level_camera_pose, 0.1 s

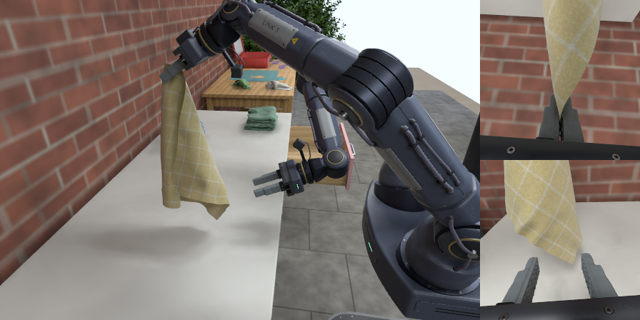R 38 473 751, -95 31 -1, -1 0 100, 50. L -174 152 732, -80 57 20, -24 0 -97, 2. Base. Camera 1457, -1 46 89, 100 3 0
R510618438405531499499500600050 L457538433420557520476500403002 B500500500

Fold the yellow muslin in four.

L457538433420557520476500403003
